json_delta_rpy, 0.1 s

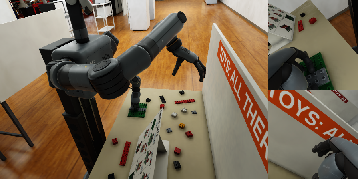R 537 51 1238, 0 0 -100, 100 0 0, 96, tips 17 -13 122, 29 106 123, 6 107 125, -18 107 121. L 147 266 777, -7 0 -100, -33 94 2, 14, tips 17 -25 108, 26 -67 108, 6 -45 63, -14 -43 56. Base. Camera 590 -631 1606, -36 76 -55, 92 37 -9

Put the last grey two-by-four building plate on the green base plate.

{"left": {"position": {"x": -0.1, "y": -0.2, "z": -1.5}, "grip": 0.00}}
